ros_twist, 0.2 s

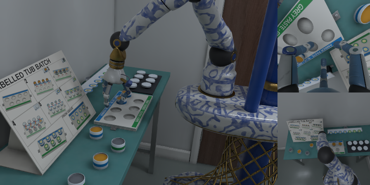R 488 173 81, 10 1 -99, 93 35 10, 60, tips 0 -38 146, 33 19 147, -33 19 147. Base. Camera 216 1181 578, 15 -91 -40, -98 -18 6

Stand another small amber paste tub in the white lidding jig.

twist: {linear: {x: 0.019, y: 0.163, z: -0.001}, angular: {x: -0.07, y: 0.08, z: 0.66}}
gripper: {position: 0.060}
thumb: {thumb_x: 0.000, thumb_y: 0.000, thumb_z: 0.000}
index: {index_x: 0.000, index_y: 0.000, index_z: 0.000}
middle: {middle_x: 0.000, middle_y: 0.000, middle_z: 0.000}
cmd_vel: {linear: {x: 0.000, y: 0.000}, angular: {z: 0.00}}
